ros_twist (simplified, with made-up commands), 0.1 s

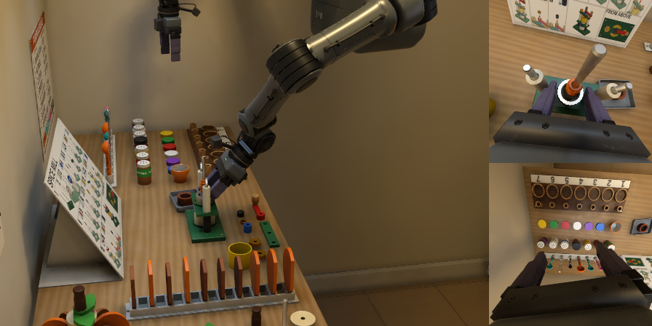R 361 -534 344, 0 0 -100, 0 100 0, 94. L 450 1 99, 65 -16 -74, -24 -97 0, 53. Base. Camera 1014 1463 868, -38 -83 -40, -91 41 1

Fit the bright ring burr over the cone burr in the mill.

right_twist: {linear: {x: 0.000, y: 0.000, z: 0.000}, angular: {x: 0.00, y: 0.00, z: 0.00}}
right_gripper: {position: 0.094}
left_twist: {linear: {x: -0.002, y: -0.002, z: 0.010}, angular: {x: 0.00, y: 0.00, z: 0.00}}
left_gripper: {position: 0.060}
cmd_vel: {linear: {x: 0.000, y: 0.000}, angular: {z: 0.00}}
